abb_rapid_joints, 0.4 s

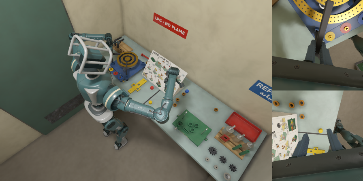R joints 118 71 -101 103 -78 103 103, 415 -379 1173, 0 0 -100, -95 -33 0, 46. L joints 108 72 -113 108 -87 82 -10, 419 367 1036, 0 0 -100, -70 -71 0, 12. Torso joints 481. Base. Camera -204 -707 2153, 37 42 -83, 73 -68 -2
T_ROB_R: MoveAbsJ [118.0,71.1,-100.9,102.5,-78.0,103.1,102.8], vmax, fine, tool0;
T_ROB_R: g_MoveTo 46.3;
T_ROB_L: MoveAbsJ [107.9,71.8,-113.5,107.6,-86.9,82.2,-10.1], vmax, fine, tool0;
T_ROB_L: g_MoveTo 11.7;
Set_torso [481.0];
Set_base [0.0,0.0,0.0];

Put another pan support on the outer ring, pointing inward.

T_ROB_R: MoveAbsJ [118.0,71.2,-100.9,102.6,-78.0,103.1,102.8], vmax, fine, tool0;
T_ROB_L: MoveAbsJ [106.9,71.4,-113.7,107.3,-87.4,81.1,-10.5], vmax, fine, tool0;
T_ROB_L: g_MoveTo 0.0;
Set_base [0.3,0.2,0.0];
